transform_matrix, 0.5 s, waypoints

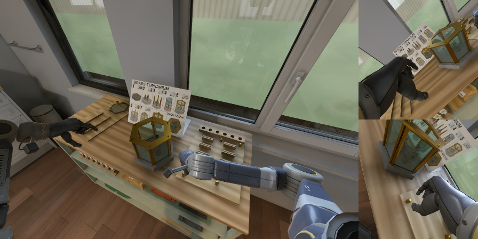R 431 -59 74, 0 0 -100, 98 18 0, 14, tips 15 26 124, 15 67 125, 6 43 74, -10 40 66, -21 39 59. L 552 366 202, 24 -24 -94, -67 66 -34, 51, tips 15 -2 124, 15 -92 125, 6 -44 74, -10 -40 66, -21 -39 60. Base. Camera 118 -7 650, 75 -7 -65, -9 -100 0
right matrix: -0.183 0.983 0.002 0.431 0.983 0.183 -0.003 -0.059 -0.003 0.002 -1.000 0.074; gripper: 0.014; thumb: 0.015 0.026 0.124; index: 0.015 0.067 0.125; middle: 0.006 0.043 0.074; ring: -0.010 0.040 0.066; little: -0.021 0.039 0.059
left matrix: -0.703 -0.670 0.239 0.552 -0.711 0.660 -0.243 0.366 0.005 -0.341 -0.940 0.202; gripper: 0.051; thumb: 0.015 -0.002 0.124; index: 0.015 -0.092 0.125; middle: 0.006 -0.044 0.074; ring: -0.010 -0.040 0.066; little: -0.021 -0.039 0.060
base: 0.000 0.000 0.000

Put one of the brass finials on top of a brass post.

right matrix: -0.182 0.983 0.003 0.431 0.983 0.182 -0.002 -0.059 -0.003 0.003 -1.000 0.057; gripper: 0.016; thumb: 0.015 0.025 0.124; index: 0.015 0.068 0.125; middle: 0.006 0.043 0.075; ring: -0.010 0.040 0.067; little: -0.021 0.039 0.060
left matrix: -0.703 -0.670 0.239 0.552 -0.711 0.660 -0.243 0.366 0.006 -0.341 -0.940 0.202
